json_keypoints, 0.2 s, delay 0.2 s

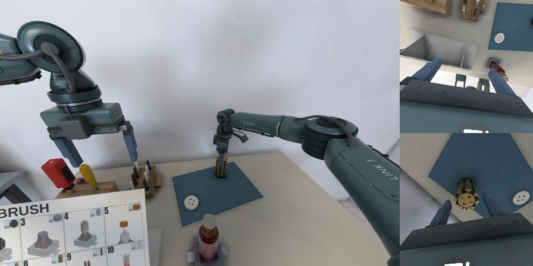R 594 -193 114, 1 0 -100, -91 42 -1, 72. L 384 162 331, 0 0 -100, 0 -100 0, 110. Base. Head -9 29. Camera 119 -14 530, 86 -13 -49, -15 -99 0
{"right": {"points": [593.3, -193.1, 234.3, 636.3, -212.0, 114.6, 552.5, -173.2, 114.0]}, "left": {"points": [383.8, 162.0, 451.5, 384.0, 96.9, 331.5, 383.9, 226.9, 331.4]}, "base": [0.0, 0.0, 0.000], "head": [-0.151, 0.514]}

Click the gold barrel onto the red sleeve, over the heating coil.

{"right": {"points": [593.0, -193.3, 205.8, 636.0, -212.1, 86.1, 552.2, -173.4, 85.5]}, "left": {"points": [383.8, 162.1, 451.4, 384.1, 97.0, 331.5, 383.9, 227.0, 331.4]}, "base": [0.1, 0.0, 0.000]}
